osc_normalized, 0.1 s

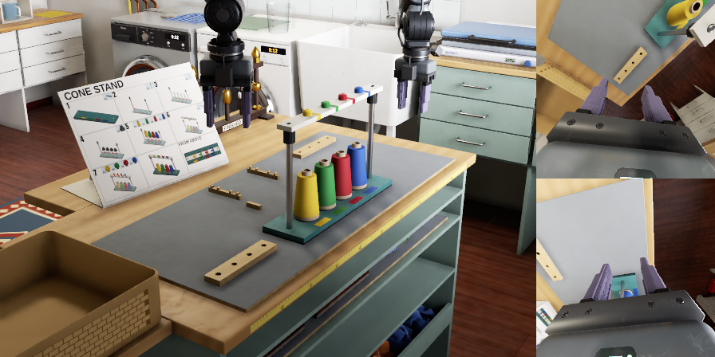R 182 -339 187, 0 0 -100, -100 0 0, 51. L 263 321 306, 0 -1 -100, -87 -50 0, 60. Base. Camera -615 1397 742, 55 -75 -37, -81 -59 -1

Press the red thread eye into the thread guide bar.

done
